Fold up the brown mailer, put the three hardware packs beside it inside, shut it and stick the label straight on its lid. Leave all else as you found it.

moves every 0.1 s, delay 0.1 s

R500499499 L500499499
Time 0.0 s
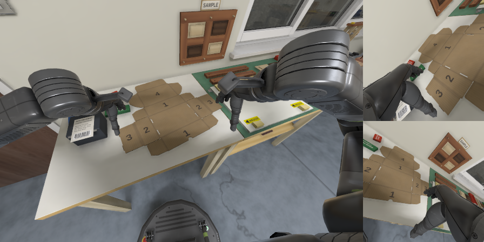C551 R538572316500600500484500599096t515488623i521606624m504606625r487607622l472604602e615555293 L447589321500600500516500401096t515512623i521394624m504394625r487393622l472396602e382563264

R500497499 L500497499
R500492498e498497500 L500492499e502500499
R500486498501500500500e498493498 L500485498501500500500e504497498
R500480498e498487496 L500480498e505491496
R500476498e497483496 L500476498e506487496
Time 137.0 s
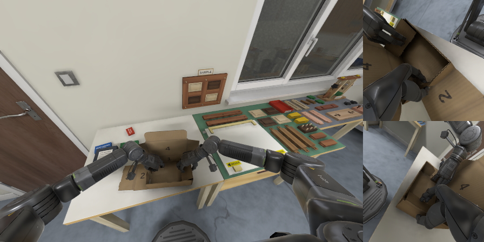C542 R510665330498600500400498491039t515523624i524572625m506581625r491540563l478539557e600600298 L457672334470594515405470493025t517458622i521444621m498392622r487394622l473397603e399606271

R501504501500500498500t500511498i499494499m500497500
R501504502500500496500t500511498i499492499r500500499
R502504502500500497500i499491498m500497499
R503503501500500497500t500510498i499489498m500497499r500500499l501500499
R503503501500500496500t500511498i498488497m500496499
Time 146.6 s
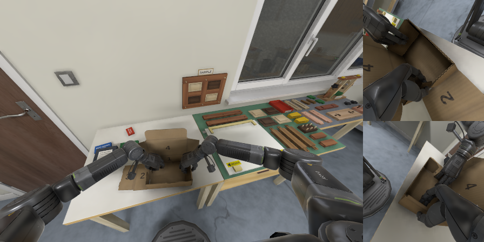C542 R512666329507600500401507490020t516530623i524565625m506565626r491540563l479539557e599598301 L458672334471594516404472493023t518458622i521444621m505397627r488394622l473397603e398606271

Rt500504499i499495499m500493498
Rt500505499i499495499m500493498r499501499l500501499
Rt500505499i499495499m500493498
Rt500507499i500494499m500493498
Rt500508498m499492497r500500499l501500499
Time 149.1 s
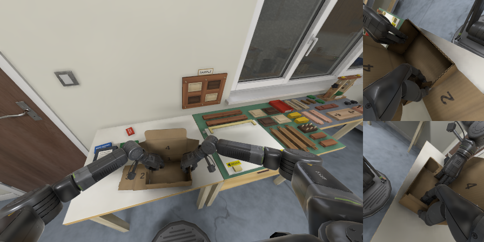C542 R512667330507600500401507490006t516535623i523557625m506557626r490542558l478541552e599598301 L457672334471594516404472493023t518458622i521444621m505397627r488394622l473397603e398606271

hold
Rt504531484i497484493m498482489l500501499
Rt504532484r499501499
R499499500500500503500t502526488i497487494m499485491
R500500501500500510500t503520492i499490496m503488494r500501499l500500499
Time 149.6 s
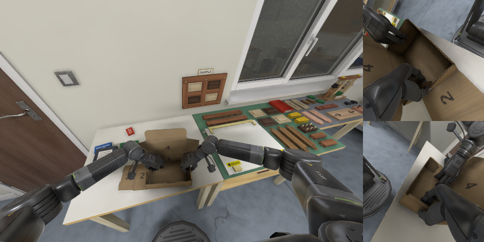C542 R512667329507600500401507490006t515536623i522557625m502557625r490542557l478542552e599598301 L457672334471594516404472493023t518458622i521444621m505397627r488394622l473397603e398606271

R501502502499501515500t503517494i500492497m504490495
R502503501498501517500t502514495i499493497m502491495r500500499
R502506501499500515500t501512497i499494498m500491496
R502510500499500512500t500510497m499491496
R502513499499500507500t500508498i499494498m500491496
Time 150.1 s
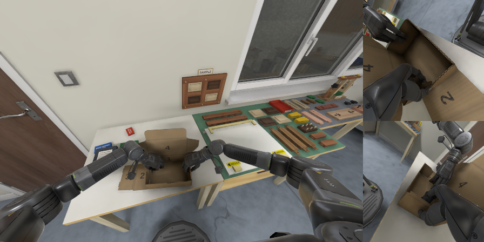C542 R512667330484599498402484491006t516536622i523558625m506558626r490543556l478542551e603601294 L457672334471594516404472493022t518458622i521444621m505397627r488394622l473397603e398606271

R502516499m500492496
R502518499t500507498
R503519499m499493496
R503520498t500507499
Ri499495498
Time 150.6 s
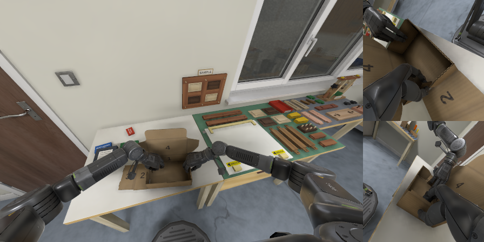C542 R513667331477597500403477490006t516536622i524558625m507557626r490544556l478542551e604603293 L457672335471594516404472492023t518458622i521444621m505396627r488394622l473397603e398606272

hold
Rt499506499
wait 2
R504521498
hold
R505522499
hold
R505522498497501499500
hold
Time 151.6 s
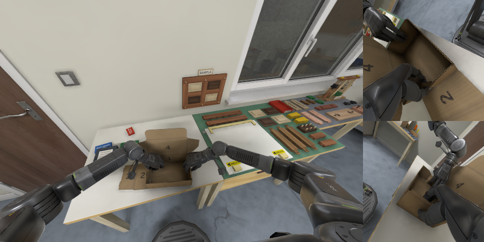C542 R513667331477597501403477489006t517537622i524558625m506558626r490544556l478542551e605603293 L457672335471594516404472492023t518458622i521444621m505396627r488394622l473397603e399606273

hold
R504520498t500509498i499493498m500492496r500499500l501500501
R504519498t501520492i498487495m499486493r500498501
R503517498t503530485i496482492m498481489
R502516498i496482492m498481489r500499500
R501514499t503529486r500499499
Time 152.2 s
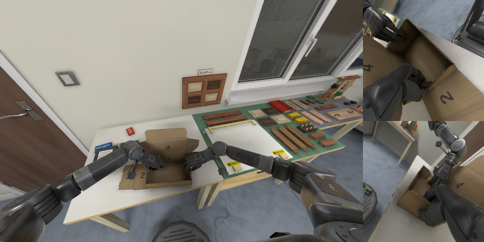C542 R513667331477597501403477490003t517538621i523557625m507556625r489544557l478542551e605603292 L457672335471594516404472492023t518458622i521444621m505396627r488394622l473397603e398606272

R501512499t503529486
R500511499l500500499
R500510499
R500508499
R500507500
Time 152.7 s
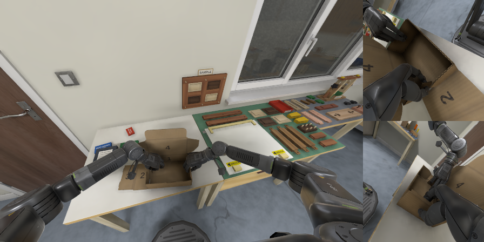C542 R513667331478597500403478490002t517538622i523556625m508556625r489544557l478542551e605603292 L457672335471594516404472492023t518458622i521444621m505396627r488394622l473397603e398606272

hold
hold
R500508500t502523490i498487494m497486492
R500510499t501518494i499490496m498488494
R501513499t501514495i499491496m499490494
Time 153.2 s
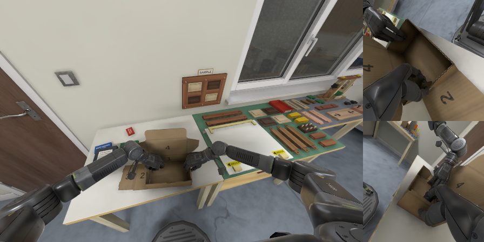C542 R513667330478598500403478490003t516538622i523556625m505556625r489544557l478542551e605603292 L457672334471594516404472492023t518458622i521444621m505396627r488394622l473397603e398606271

R501516499t501512496i499493497m501491495
R502519498t500510497i499494498m499492496
R503520498t500509498i499495498m499493496
R503520498t500508498
Rt500507499m499494497
Ri499496499
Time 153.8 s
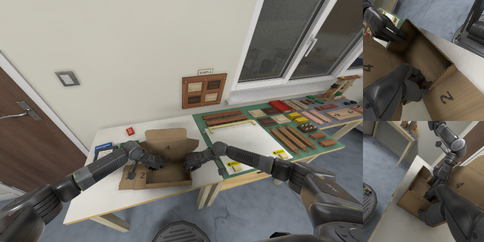C542 R513668331477597501403477490004t517537622i523556625m507556625r489544556l478542551e605603292 L457672335471594516404472492023t518458622i521444621m505396627r488394622l473397603e398606272

Rt499507499
Rt499506499
Rt499504500i500497499m500496498
R504520497t499503500i500498499
Rt499501500m500497498l500500501
R505521497i500499499r500498500
R506522497t499500501r500498501l501499502
R507523497m500497499
Rr501498502l501499502
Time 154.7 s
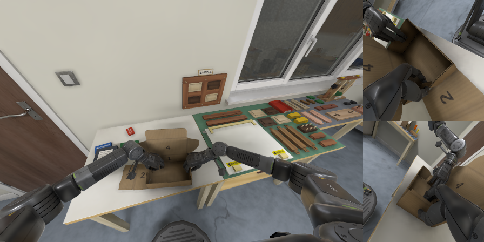C542 R513668331476597501403477490005t517536622i524557625m506557625r489544557l478541552e605603292 L457672335471594516404472492023t518458622i521444621m505396627r488394622l473397603e399606272

R506524497t499499501
Rr501498502
Rt499498501l500500501
Rm499497498
Rr500498502
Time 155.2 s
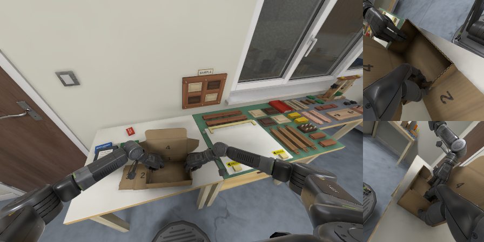C542 R513668331476597502403476489006t516536623i524558625m507557626r490544558l478540553e605604292 L457672335471594516404472492023t518458622i521444621m505396627r488394622l473397603e399606272

hold
hold
hold
R506519497i500499500m500498499r500499501e497503500 L497513497t498481491m498497498
R506518497i500499500m500499500r500500501e497502501 L497513498m497495497
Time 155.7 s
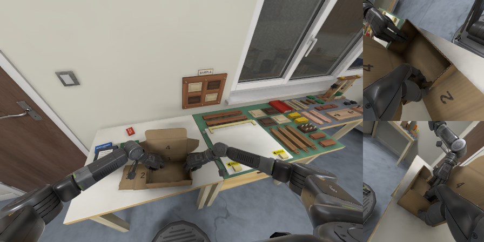C542 R513668331476597502403476490007t516535623i524557625m506557625r490544558l478540554e605604291 L457672335471594516404472492023t518458622i521444621m505396627r488394622l473397603e399606272

R506516497i500501500m500501500 Lt497481491m496493496
R506513497t500499500i500502500m500501500 L498511499t496481491m497493498
R505509497t500498500i500502500m500502500 Lt495480490m499493500
R505505497t500497500i500503500m500502500r500499500 Lt494480490m501499503
R504500497t500493500i500506500m500507499r500499501l500500501
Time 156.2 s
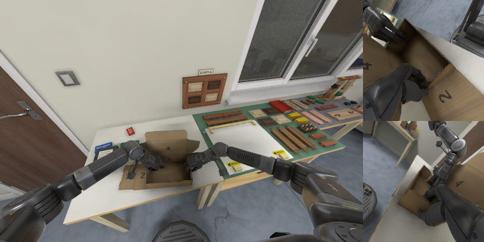C542 R514668330477597501403477490010t516534623i524560625m506559626r490545559l478540554e606603291 L457672334470594515405470494024t518458622i521444621m502393623r488394622l473397603e399606272

R503494498t500487501i500512500m500514499r500497503l501499502
R500483500498501498500t499482501i501516500m500518499r500498503l501498503
R497473502499502497500t499480501i500519500m500520500r500497504l501499503 Lt498481491m502498502
R500470504500503496500m500513500r500498504 Lt497481490m503499502
R508471507500505497500t500493500l500500502 Lt496481490m504500502
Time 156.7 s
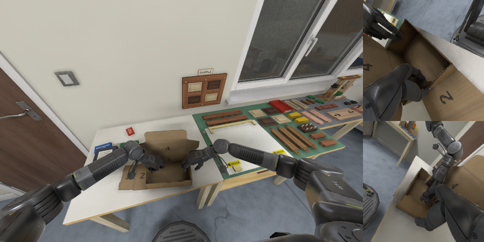C542 R514660330480598499402480493053t515513625i524580625m506581625r490541563l479539557e607599292 L457672334470594515404471494023t518458622i521444621m503396624r488394622l473397603e399606272

R526478512500507498500 Lt494480490m504500502
R543486517499508499500l500500502e525479486
R549489524499509500500 Lt492480490
R545489532500510500500
R534489540500509500500
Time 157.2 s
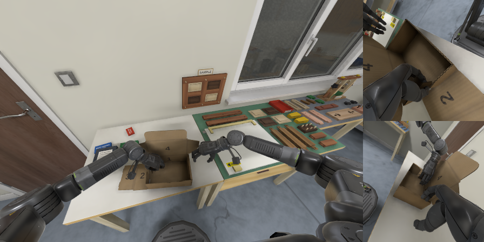C542 R531651338482598501402482506061t515509624i524584625m506585625r490540566l478539560e616590289 L457672334471594515404471493023t518458622i521444621m504397625r488394622l473397603e398606272

R521490547500507500500
R506492552500501500500
R494494550500495499500
R479493530e472502529
R472491506
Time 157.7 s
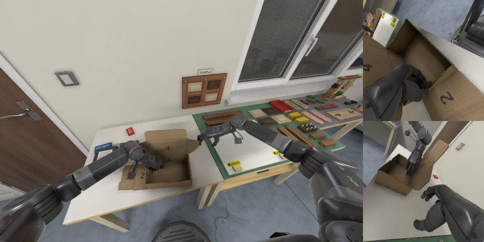C542 R537647361482598501402482509061t515509624i524584625m506585625r490540566l478539560e610590296 L457672334470594515404471493023t518458622i521444621m504397625r488394622l473397603e398606271

R480493485500502499500
R491496474500505500500
R498499468500509500500
R497500466500511500500
R490500467500513500500
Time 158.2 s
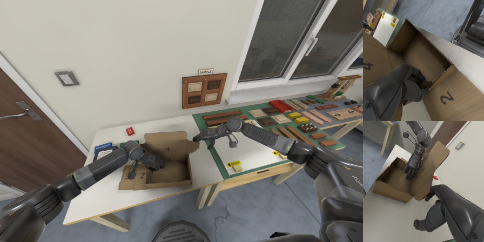C542 R530644352483599503403483517061t515509624i524584625m506585625r490540566l478539560e612588295 L457672334471594515404471493023t518458622i521444621m504397625r488394622l473397603e398606271

R481500470500514500500
R472499473500515500500i501503500 L495511498
R466498479500514501500i501506500
R461499490500512501500i501507500
R460500500500510501500
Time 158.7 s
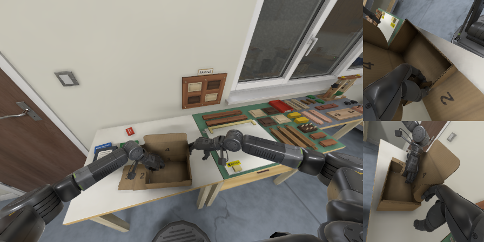C542 R520644339484598507411482541059t515509624i523584625m505583625r490540566l478539560e617587290 L457672334471594515404471493022t518458622i521444621m505398625r488394622l473397603e398606271

R468504503500506499500i500501500
R486503504500501498500i500498500m502504500
R513503500500495498500
R533502497500491499500m501504500
R542501499500488500500
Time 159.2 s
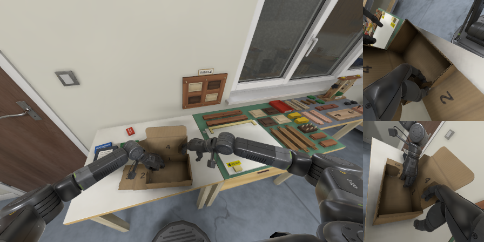C542 R516645338484598508412483544061t515509624i524585625m507585625r490540566l478539560e613592292 L458672334471594515404471493023t517458622i521444621m505396625r488394622l473397603e399606272

R539500497500488500500
R528501481499492499500m500499500
R515504461499498498500m499498500
R502511450498502495500
R492516450497506492500
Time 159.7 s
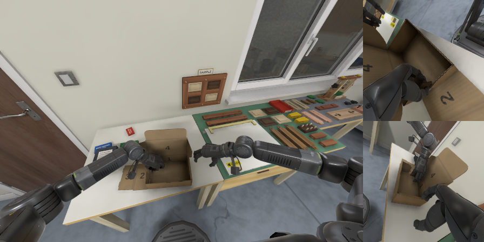C542 R530646327485599506407484533061t515509624i524585625m507585625r490540566l478539560e624582283 L457672334470594515404471493023t518458622i521444621m505397625r488394622l473397603e398606271

R478514464496510491500
R466510480496514492500e477534514
R454506493496517494500
R447504498497518496500
R442502503499518498500
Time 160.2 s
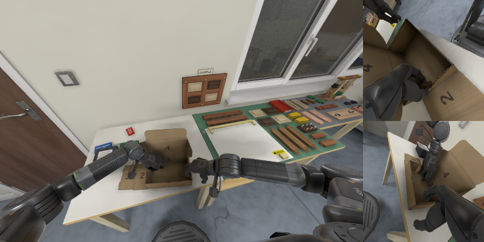C542 R516652314498600500415498553061t515509624i524585625m506585625r490540566l478539560e617594285 L457672334470594515405471493023t518458622i521444621m505397625r488394622l473397603e398606272

R444501509500516499500
R454502523500512499500
R468506535500508499500
R483518538
R494531532
